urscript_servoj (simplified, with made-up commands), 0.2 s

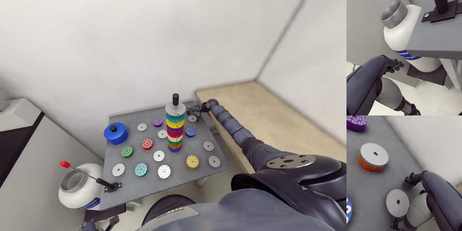R joints 23 36 -15 72 53 -53 -24, 598 -370 470, 2 1 -100, 94 34 2, 80, tips 15 -1 124, 24 94 125, 6 95 125, -10 40 66, -21 39 60. L joints -51 1 3 122 -28 -44 55, 202 299 390, 0 0 -100, -77 -64 0, 96, tips 15 12 123, 21 -106 124, 4 -106 125, -13 -107 122, -28 -104 102. Torso joints 726. Base. Head -21 49. Camera 123 -28 1135, 61 -24 -75, -36 -93 0
right: servoj([0.3934, 0.6267, -0.2655, 1.2527, 0.9261, -0.9294, -0.4152])
right: rq_move(42)
right: set_thumb([0.015, -0.001, 0.124])
right: set_index([0.024, 0.094, 0.125])
right: set_middle([0.006, 0.095, 0.125])
right: set_ring([-0.010, 0.040, 0.066])
right: set_little([-0.021, 0.039, 0.060])
left: servoj([-0.8951, 0.0099, 0.0567, 2.1312, -0.4962, -0.7728, 0.9599])
left: rq_move(0)
left: set_thumb([0.015, 0.012, 0.123])
left: set_index([0.021, -0.106, 0.124])
left: set_middle([0.004, -0.106, 0.125])
left: set_ring([-0.013, -0.107, 0.122])
left: set_little([-0.028, -0.104, 0.102])
set_torso([0.726])
set_base([0.000, 0.000, 0.0000])
set_head([-0.3677, 0.8533])

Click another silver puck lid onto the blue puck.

right: servoj([0.3932, 0.6120, -0.2706, 1.2161, 0.9296, -0.9013, -0.4412])
right: set_middle([0.006, 0.094, 0.125])
right: set_ring([-0.010, 0.040, 0.065])
